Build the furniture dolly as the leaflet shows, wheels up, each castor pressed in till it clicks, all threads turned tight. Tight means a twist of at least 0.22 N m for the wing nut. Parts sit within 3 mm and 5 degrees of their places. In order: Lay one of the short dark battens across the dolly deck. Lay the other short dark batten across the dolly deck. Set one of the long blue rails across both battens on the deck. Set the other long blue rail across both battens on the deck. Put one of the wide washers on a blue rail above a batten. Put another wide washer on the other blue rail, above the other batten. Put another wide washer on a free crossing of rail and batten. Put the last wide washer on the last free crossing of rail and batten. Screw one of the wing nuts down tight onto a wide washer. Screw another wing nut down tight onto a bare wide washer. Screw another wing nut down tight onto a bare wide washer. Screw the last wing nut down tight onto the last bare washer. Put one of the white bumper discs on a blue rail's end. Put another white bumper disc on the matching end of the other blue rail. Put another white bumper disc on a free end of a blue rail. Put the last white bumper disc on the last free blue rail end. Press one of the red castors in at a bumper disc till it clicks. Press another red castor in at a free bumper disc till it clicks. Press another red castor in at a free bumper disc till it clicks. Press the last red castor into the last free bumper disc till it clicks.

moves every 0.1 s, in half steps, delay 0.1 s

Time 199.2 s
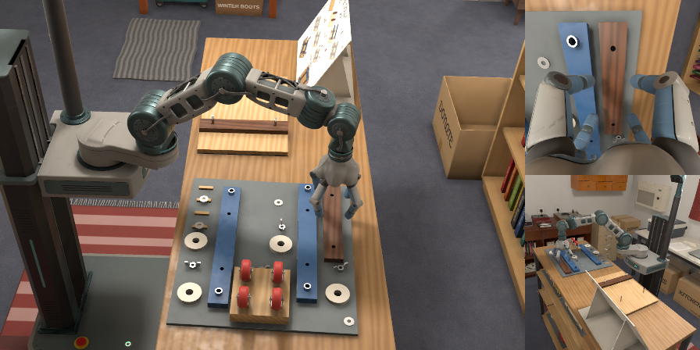C542 R556810569500600500566500425086t500448657i552500657m500552657r448500657e488731589

R508522503
R508538503
R504544500
R502538501
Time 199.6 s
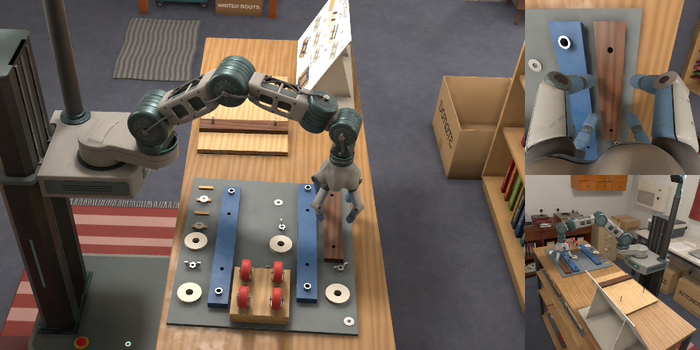C542 R558817569500600500567500425086t500448657i552500657m500552657r448500657e491734589

R502526501
R507514500
R510508499
R515504498
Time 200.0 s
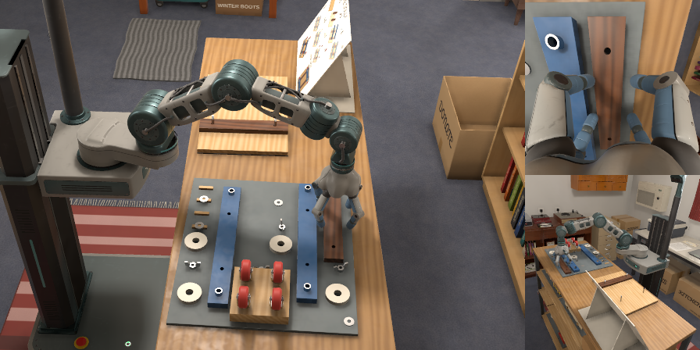C542 R559820569500600500567500425086t500447657i552500657m500552657r448500657e492736589

R514502500
R507504500r500500501
R496506500
R493510500
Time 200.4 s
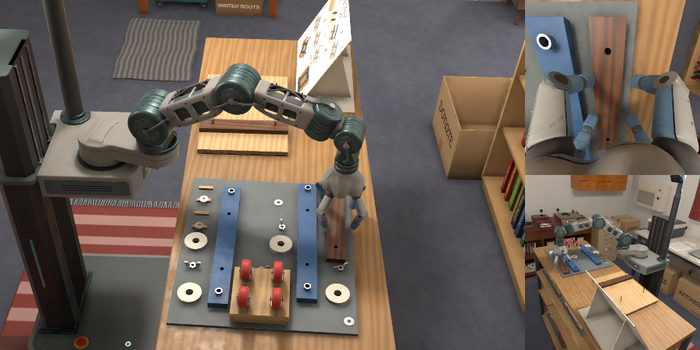C542 R560820569500600499567500425086t500447657i552500657m500552657r447500657e493738589

R494514501
R497514501
R498510499
R500506500
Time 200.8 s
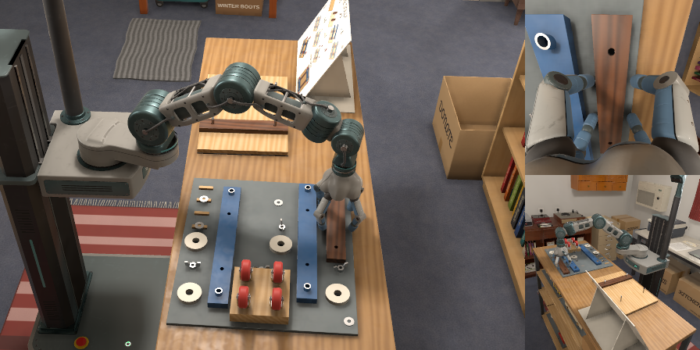C542 R559823569500600499567500425086t500447657i552500657m500552657r447500658e493738589

hold
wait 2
Rt500505500i495500500m500495500r505500499
hold
Rt500505500i495500500r505500500
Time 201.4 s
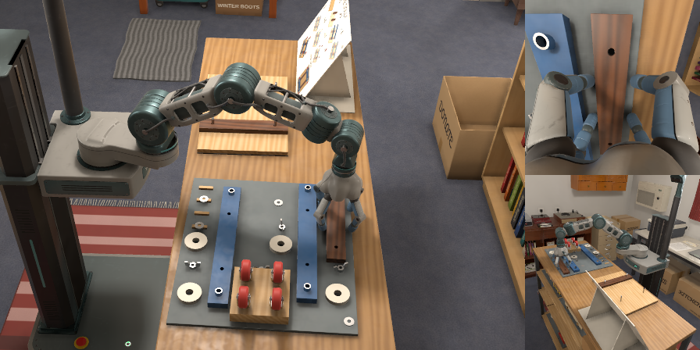C542 R560823569500600499567499425081t500450657i550500657m500550657r449500657e493738589

Rt500505500i495500500m500495500r499500500
Rt500505500i495500500
Rt500505500i495500500m500495500
Rt500499500i501500500m500495500
